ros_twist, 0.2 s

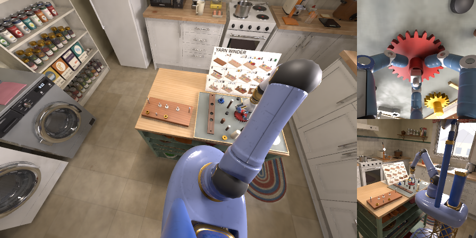R 504 -190 26, 0 0 -100, 100 6 0, 30, tips 0 -23 133, 20 12 132, -20 12 132. Base. Camera 6 163 712, 49 9 -87, 18 -98 0

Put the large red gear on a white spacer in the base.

twist: {linear: {x: 0.000, y: 0.000, z: 0.000}, angular: {x: 0.00, y: 0.00, z: 0.00}}
gripper: {position: 0.021}
thumb: {thumb_x: 0.000, thumb_y: 0.019, thumb_z: 0.000}
index: {index_x: -0.016, index_y: -0.007, index_z: 0.001}
middle: {middle_x: 0.018, middle_y: -0.009, middle_z: 0.000}
cmd_vel: {linear: {x: 0.000, y: 0.000}, angular: {z: 0.00}}
